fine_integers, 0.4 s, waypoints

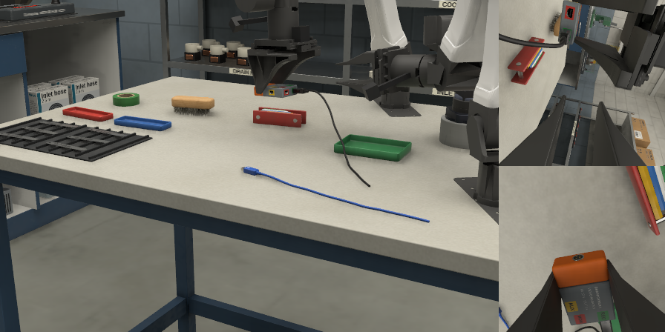R 369 -70 99, -3 6 -100, -69 -72 -2, 44. L 236 -19 130, 71 -70 -11, 6 -8 99, 30. Camera 469 1230 365, -5 -95 -31, -100 5 -1
36943,-7028,9892,-28772,11515,835,4434,23553,-1912,13034,15841,6526,6083,2993

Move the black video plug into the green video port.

38394,-4927,4570,-30234,8515,473,3943,22246,-866,13454,15899,6680,6288,2993
